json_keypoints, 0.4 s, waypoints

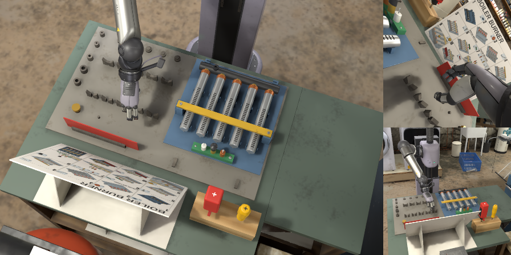R 612 -123 98, 2 -1 -100, 97 24 1, 38, tips 12 14 104, 20 64 105, 5 65 105, -9 34 56. Base. Camera 1118 200 1344, -37 -11 -92, -33 94 3
{"arm": {"points": [610.1, -121.6, 218.3, 584.0, -130.1, 98.0, 639.9, -116.2, 98.7], "thumb": [12.0, 14.3, 104.0], "index": [20.1, 64.3, 104.7], "middle": [4.8, 64.6, 104.9], "ring": [-8.7, 33.5, 55.5]}, "base": [0.0, 0.0, 0.000]}

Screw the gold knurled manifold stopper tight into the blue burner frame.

{"arm": {"points": [643.5, -305.7, 199.1, 619.5, -322.4, 79.3, 667.2, -290.3, 79.0], "thumb": [12.1, 14.1, 104.1], "index": [20.0, 64.4, 104.7], "middle": [4.8, 64.7, 104.8], "ring": [-8.7, 33.5, 55.6]}}
